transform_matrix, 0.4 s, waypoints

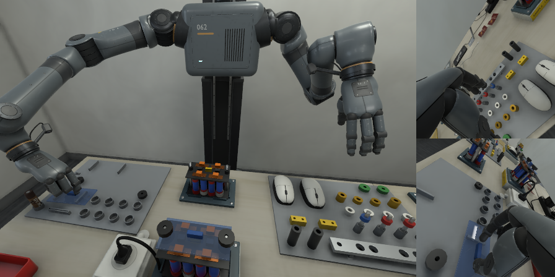R 547 -424 783, -1 0 -100, 28 96 0, 16, tips 17 24 123, 26 69 125, 6 44 74, -13 40 67. L 438 346 945, -13 27 -96, -98 11 16, 96, tips 17 13 122, 29 -106 123, 6 -107 125, -18 -107 121. Base. Camera 885 38 1190, -85 -10 -52, -11 99 -2
right matrix: -0.961 0.277 -0.008 0.547 0.277 0.961 -0.002 -0.424 0.008 -0.004 -1.000 0.783; gripper: 0.016; thumb: 0.017 0.024 0.123; index: 0.026 0.069 0.125; middle: 0.006 0.044 0.074; ring: -0.013 0.040 0.067
left matrix: -0.143 -0.982 -0.126 0.438 -0.958 0.106 0.266 0.346 -0.247 0.159 -0.956 0.945; gripper: 0.096; thumb: 0.017 0.013 0.122; index: 0.029 -0.106 0.123; middle: 0.006 -0.107 0.125; ring: -0.018 -0.107 0.121
base: 0.000 0.000 0.000

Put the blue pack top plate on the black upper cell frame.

right matrix: -0.961 0.277 -0.004 0.546 0.277 0.961 -0.002 -0.424 0.003 -0.003 -1.000 0.776; thumb: 0.017 0.025 0.123; index: 0.025 0.068 0.125; middle: 0.006 0.044 0.075; ring: -0.013 0.041 0.066
left matrix: -0.143 -0.982 -0.125 0.438 -0.958 0.106 0.265 0.346 -0.247 0.158 -0.956 0.946
